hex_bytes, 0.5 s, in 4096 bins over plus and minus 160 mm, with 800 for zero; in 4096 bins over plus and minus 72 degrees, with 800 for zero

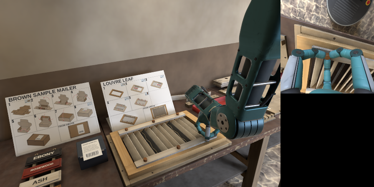R 276 524 662, 0 100 0, -99 0 -14, 11, tips 0 -14 135, 13 7 135, -11 6 135. Base. Camera 1369, -3 38 92, 100 8 0

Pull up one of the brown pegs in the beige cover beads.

7FF8007177F57F77FFFFF800800800800800800800800800800800800
